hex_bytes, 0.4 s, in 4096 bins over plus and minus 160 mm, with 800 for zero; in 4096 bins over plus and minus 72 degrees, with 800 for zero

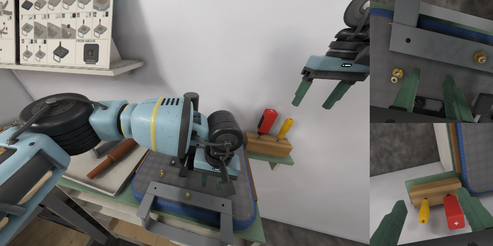R 375 160 331, -1 100 1, -97 -1 23, 70. L 82 375 206, 0 100 -1, -97 0 23, 32. Base. Head 0 35. Camera 484, 0 57 82, 100 0 0

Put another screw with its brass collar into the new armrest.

8008008008008008005DA6CD5B082A800800800B67800800800800800
